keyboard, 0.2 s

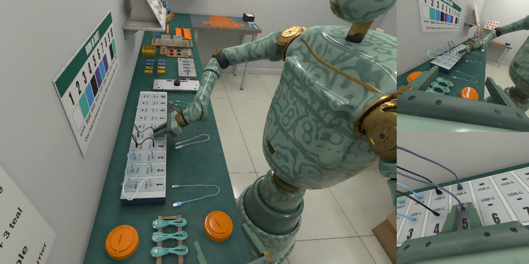R -131 651 707, -82 56 -8, -10 0 99, 23. L 96 490 199, -36 21 91, 93 1 37, 110. Base. Camera 717, 6 66 75, 100 -9 0

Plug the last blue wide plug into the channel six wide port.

R> d13 r9 i1
